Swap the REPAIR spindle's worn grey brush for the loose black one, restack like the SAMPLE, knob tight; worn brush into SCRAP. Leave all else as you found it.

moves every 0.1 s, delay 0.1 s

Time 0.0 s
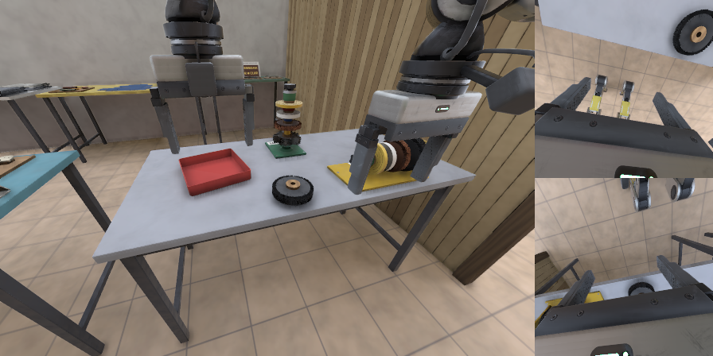C532 R549539310500600500404500473110e609487269 L480531325500600500596500527110e431488273 E484533

hold
R500498500 L500498500
R500493500e500493500 L500493500e500493500
R500486500e500485500 L500486500e500485500
R500480500e500480500 L500480500e500480500
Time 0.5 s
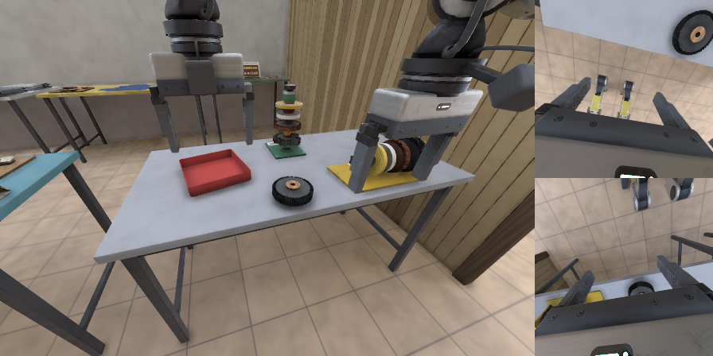C532 R549539310500600500404500473110e609488269 L480530325500600500596500527110e431489273 E484533

R500476500e499478499 L500476500e501479500
R500476500e499479499 L500476500e501479500
R500479500e500480500 L500479500e500480500
R500479500e500480500 L500479500e500479500
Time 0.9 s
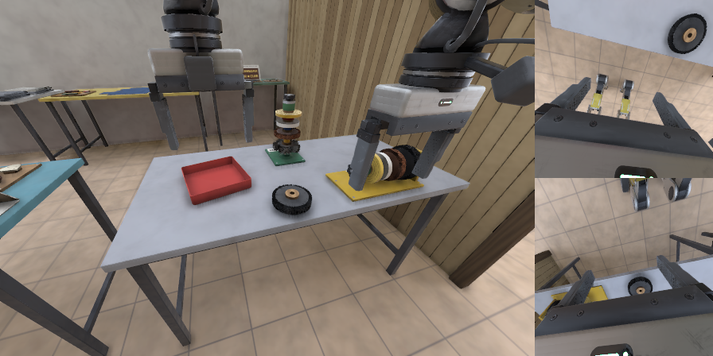C532 R549538310500600500404500473110e609487269 L480529325500600500596500527110e432487273 E484533

R500479500e500480500 L500479500e500479500
R500480500e500480500 L500480500e500480500
R500481500e500480500 L500481500e500480500
R500481500e500480500 L500481500e500480500
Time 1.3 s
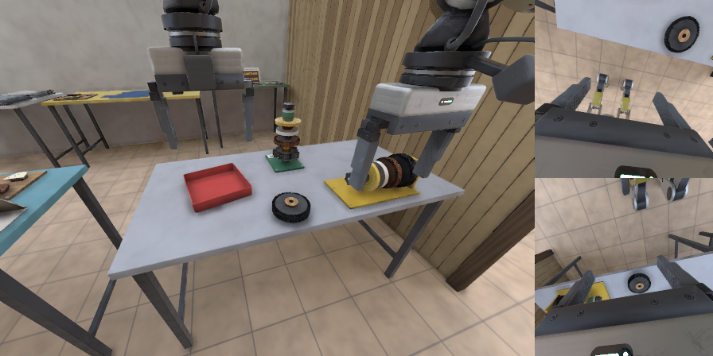C532 R549537310500600500404500473110e609488269 L480529325500600500596500527110e432488272 E484533

R500481500e500480500 L500481500e500480500
R500481500e500480500 L500480500e500480500
R500481500e500480501 L500481500e499481500
R500485500e501482501 L500485500e498481501
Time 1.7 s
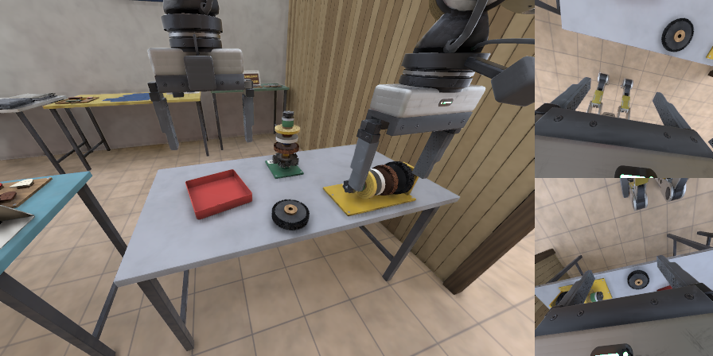C532 R549538310500600500404500473110e609488269 L480529325500600500596500527110e432488272 E484533

R500492500e501488501 L500493500e498488501
hold
hold
L500499500
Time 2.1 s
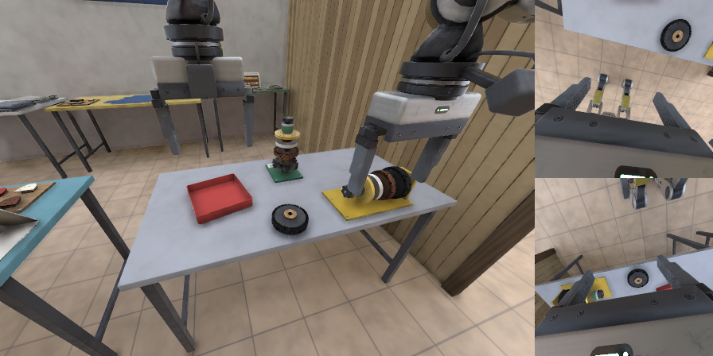C532 R549540310500600500404500473110e609487269 L480531325500600500596500527110e431488273 E484533

hold
hold
R500500500 B500500499
B502500494
B504500488
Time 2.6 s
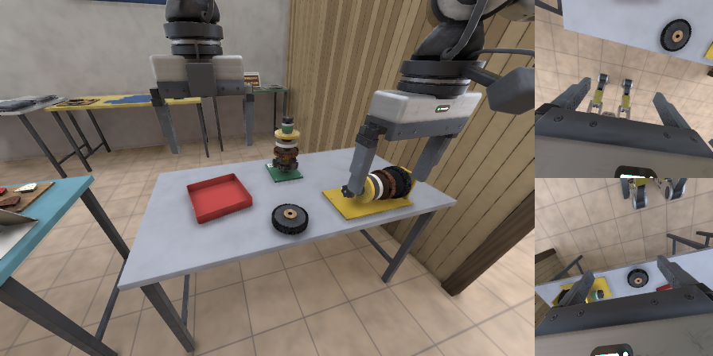C532 R549539310500600500404500473110e609487269 L480531325500600500596500527110e431488273 E484533

B506500481
B507500475
B509500469
R501500500 L501500500 B511499464
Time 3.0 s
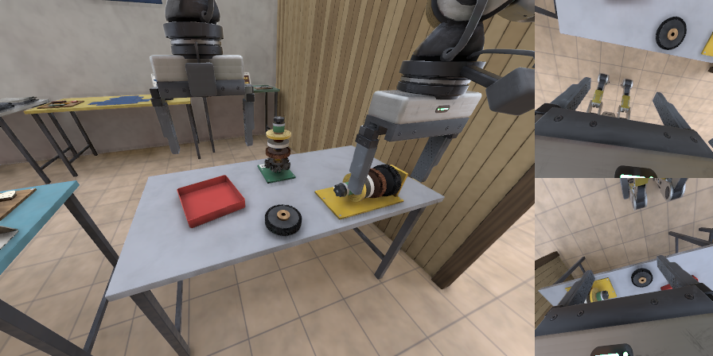C532 R549539310500600500404500473110e609487269 L480531325500600500596500527110e431488273 E484533

B513499458
B515499453
B516500447
B517500442
